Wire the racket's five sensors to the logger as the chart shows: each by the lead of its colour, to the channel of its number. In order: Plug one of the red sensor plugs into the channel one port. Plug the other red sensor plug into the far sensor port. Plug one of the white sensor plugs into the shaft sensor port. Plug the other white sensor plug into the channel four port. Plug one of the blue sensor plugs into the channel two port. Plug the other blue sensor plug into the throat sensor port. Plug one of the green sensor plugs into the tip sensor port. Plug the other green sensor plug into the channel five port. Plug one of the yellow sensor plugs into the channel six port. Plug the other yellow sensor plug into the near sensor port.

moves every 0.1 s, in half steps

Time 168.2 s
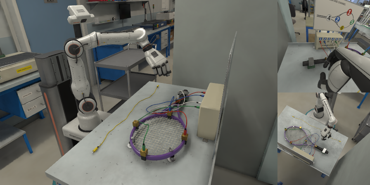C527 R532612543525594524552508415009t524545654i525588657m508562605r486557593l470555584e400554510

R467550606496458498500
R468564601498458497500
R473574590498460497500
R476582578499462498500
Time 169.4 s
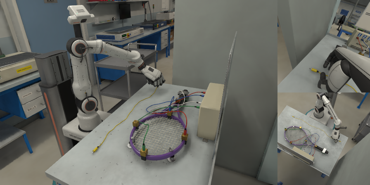C527 R523650582512595528592501460009t524545654i525588657m508562605r486557593l470555584e406554513

hold
hold
hold
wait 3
R500498497
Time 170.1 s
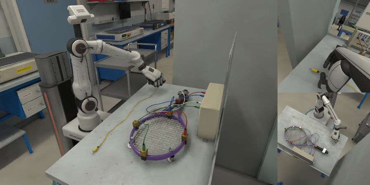C527 R523650582512595528592500460009t524545654i525588657m508562605r486557593l470555584e406554513

hold
hold
hold
R503500505500498500500
R505502511500496500500
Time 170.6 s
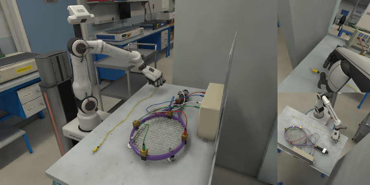C527 R524650583512595528592500461009t524545654i525588657m508562605r486557593l470555584e406554513

R510506522500494500500
R515510529500494500500
R513520525500494500500
R509526516
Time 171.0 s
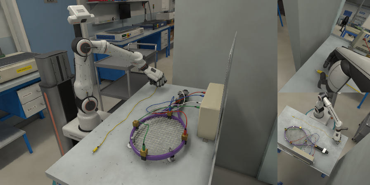C527 R527654588510595528594500465009t524545654i525588657m508562605r486557593l470555584e411555517

R503526508502498499500
R501520502t500502500i500497499
R499514498t500505501i500494500
R499508498t500504500
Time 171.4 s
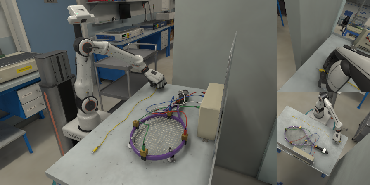C527 R527658589510595529594500466004t524548655i525585657m508562605r486557593l470555584e413555519

Rt500503500i500495500
Rt500502500i501495500
Rt500502500i501495500
Rt500498500i501495500
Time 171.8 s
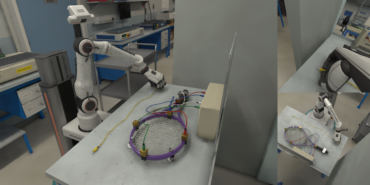C527 R527658589510595529594500466000t525551654i526579657m508562605r486557593l470555584e413555519

Rt500499500i499500500
Rt500504499i500497498m500500498r500500499l500501499
Rt501509497i501493496m500500495r500500496l500501497
Rt501511496i502490495r500500496l501501496
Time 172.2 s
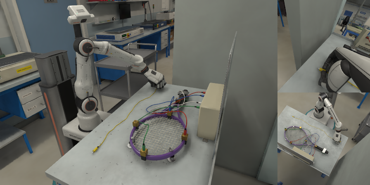C527 R527658589510595529594500466000t525552653i526578656m509562602r486557591l470556582e413555519

R499502498m500500495r500500496l501501496
Rt501511496i502490495m500500496r500500496l501501497
Rm500500496r500501496l501501497
Rm500500496r500501496l500501497
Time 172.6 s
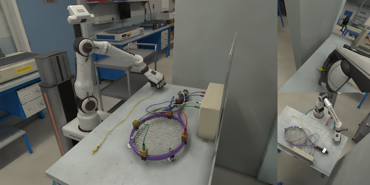C527 R527658589510595529594500466000t525552653i527578656m509562597r486557586l470557578e413555519

Rm500500496r500501496l500501497
R500494497m500500496r499501496l500501497
R499482496m500500496r499501497l500501497
R498462487500506500500t501508496i501491496m500501496r500501497
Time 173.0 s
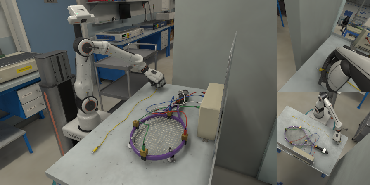C527 R527656589511595529594500465000t525552654i527578656m509562591r486558581l469559574e413555518

R495446472501512502500t500505498i500495498r500502498l500501498
R490442448504520502500t501504498m500502498
R488442423504528502500t501506497i501494497r499502499
R486446410504534502500t501507497i501493496
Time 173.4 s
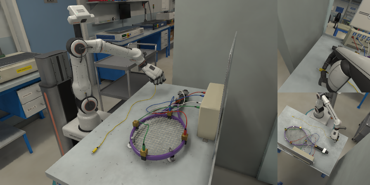C527 R526645578514594530588502452000t524552654i526578656m509564589r486560580l469560572e405554512

R485450405504534502500t501509496i501492495
R486454403502534503500t502510496i502491495
R486456400503534505500t502511495i502490495
R485456398503536505500
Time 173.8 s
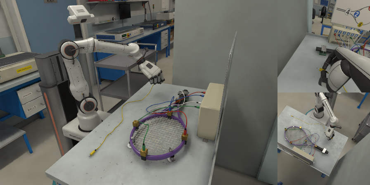C527 R523633555520593529570507429000t525552654i526578656m509564588r485561579l469560572e395555506

R485456395502536503500t502512495i502489495
R487458397502534503500
R488462399505534504500
R487462397505536504500
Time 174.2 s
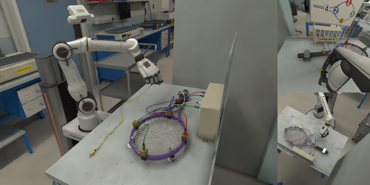C527 R520624532526593528549512414000t525553654i526577657m509564588r485561579l469560572e387556504

R487464397502536503500
R488466396502534503500
R490468395504534502500
R490470395504536502500
